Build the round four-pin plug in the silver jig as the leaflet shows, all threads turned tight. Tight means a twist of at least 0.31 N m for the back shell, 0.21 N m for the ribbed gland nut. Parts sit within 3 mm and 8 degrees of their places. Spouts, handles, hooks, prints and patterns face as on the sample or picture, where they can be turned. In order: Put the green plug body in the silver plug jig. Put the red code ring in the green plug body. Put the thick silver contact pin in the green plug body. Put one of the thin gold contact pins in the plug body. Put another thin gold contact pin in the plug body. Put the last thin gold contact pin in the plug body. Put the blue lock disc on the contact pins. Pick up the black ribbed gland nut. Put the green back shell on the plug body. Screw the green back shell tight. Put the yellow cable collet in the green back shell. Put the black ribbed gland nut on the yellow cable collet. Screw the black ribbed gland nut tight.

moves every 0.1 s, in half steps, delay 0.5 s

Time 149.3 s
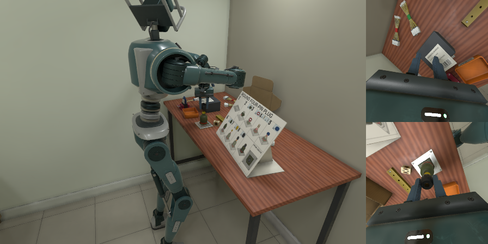C527 R525644564500600501400500495030e555576496 L545630626533592520433537436030e460564647

hold
R500502500
R501506502498500501500
R502510504
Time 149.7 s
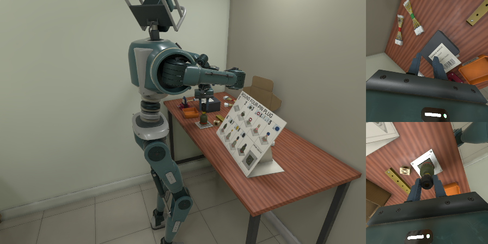C527 R525644564500600502400500495030e555576495 L545629627533592521433538436030e460564647

R500512504499500503500
R499512503
R500512500
R500512500
R500512500
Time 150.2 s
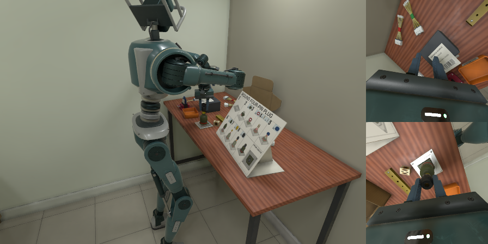C527 R525646564499600501400499495030e555577496 L545630627533592520433538436030e460564647

R500510500
R500510500
R500512500
R500512500
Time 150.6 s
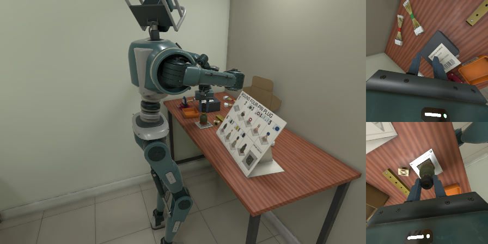C527 R525648564498600501400498495030e555578496 L545630627533592520433538436030e460564647

R502516499
R502520499
R501500502500500500500
R500500500
